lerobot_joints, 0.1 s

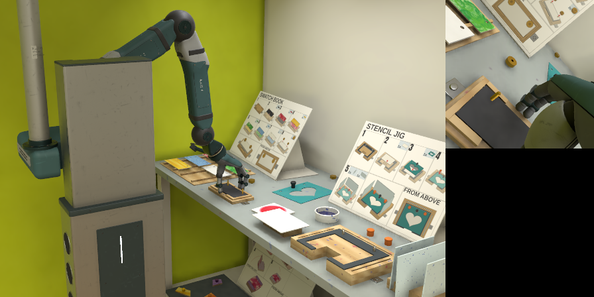R joints 92 51 122 -30 -4, 52 -478 23, -5 0 -100, 2 -100 0, 68, tips 15 5 124, 21 88 125, 4 88 125. Torso joints 696. Base. Camera -1524 456 683, 84 -48 -27, -50 -87 0
{"j1.pos": 92.4, "j2.pos": 51.1, "j3.pos": 122.3, "j4.pos": -30.4, "j5.pos": -4.5, "grip.pos": 71, "thumb_x.pos": 15.3, "thumb_y.pos": 5.4, "thumb_z.pos": 124.1, "index_x.pos": 21.2, "index_y.pos": 88.4, "index_z.pos": 125.3, "middle_x.pos": 4.1, "middle_y.pos": 88.3, "middle_z.pos": 125.3, "t1.pos": 696.3, "forward.pos": 0.0, "left.pos": 0.0, "turn_left.pos": 0.0}

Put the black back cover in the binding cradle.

{"j1.pos": 92.4, "j2.pos": 49.2, "j3.pos": 123.3, "j4.pos": -29.3, "j5.pos": -4.5, "grip.pos": 71, "thumb_x.pos": 15.4, "thumb_y.pos": 5.6, "thumb_z.pos": 124.1, "index_x.pos": 21.3, "index_y.pos": 88.2, "index_z.pos": 125.3, "middle_x.pos": 4.1, "middle_y.pos": 89.3, "middle_z.pos": 125.3, "t1.pos": 696.3, "forward.pos": -0.1, "left.pos": 0.0, "turn_left.pos": 0.0}
